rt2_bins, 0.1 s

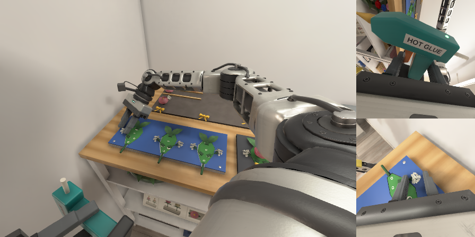R 528 -207 893, 5 71 -70, 100 -7 0, 33. L 267 -16 974, 0 -99 -17, 0 -17 99, 53. Base. Head -46 40. Camera 99 -61 1279, 54 -55 -64, -71 -70 0

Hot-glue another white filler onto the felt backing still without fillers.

0 128 128 133 128 128 128 178 128 128 130 128 128 128 135 128 128 128 128 128
